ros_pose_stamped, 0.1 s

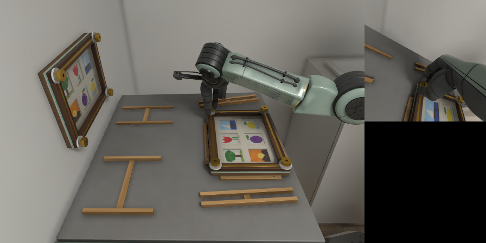R 695 215 831, 3 -2 -100, 56 -83 4, 16, tips 23 38 149, 31 72 150, 8 74 150, -13 52 68. Base. Camera 186 765 1306, 63 -52 -58, -66 -75 -4
pose: {position: {x: 0.6953, y: 0.2148, z: 0.8309}, orientation: {x: 0.956, y: 0.292, z: 0.012, w: 0.017}}
gripper: {position: 0.0163}
thumb: {thumb_x: 0.0229, thumb_y: 0.0376, thumb_z: 0.1489}
index: {index_x: 0.0307, index_y: 0.0719, index_z: 0.1500}
middle: {middle_x: 0.0076, middle_y: 0.0742, middle_z: 0.1501}
ring: {ring_x: -0.0134, ring_y: 0.0521, ring_z: 0.0675}
base: {forward: 0.0000, left: 0.0000, turn_left: 0.000}

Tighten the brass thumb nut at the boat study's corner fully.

pose: {position: {x: 0.6953, y: 0.2148, z: 0.8304}, orientation: {x: 0.957, y: 0.290, z: 0.012, w: 0.016}}
gripper: {position: 0.0172}
thumb: {thumb_x: 0.0234, thumb_y: 0.0375, thumb_z: 0.1486}
index: {index_x: 0.0307, index_y: 0.0720, index_z: 0.1495}
middle: {middle_x: 0.0076, middle_y: 0.0750, middle_z: 0.1500}
